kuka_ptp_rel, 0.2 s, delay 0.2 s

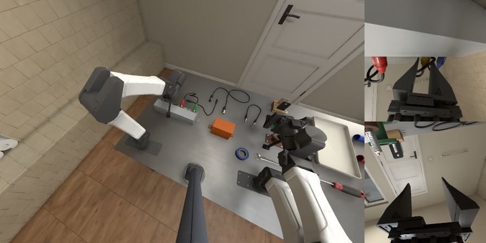R joints -3 -58 169 -15 83 -3, 344 -297 145, 99 7 -10, -8 100 -4, 75. L joints 21 -11 136 19 120 14, 369 259 62, 65 28 -70, -14 96 25, 29. Camera -96 22 630, 49 17 -85, 33 -94 0

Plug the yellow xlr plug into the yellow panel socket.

L: PTP_REL {A1 0.49, A2 -1.19, A3 -0.30, A4 1.67, A5 0.38, A6 0.67}
L: GRIP(33.1)
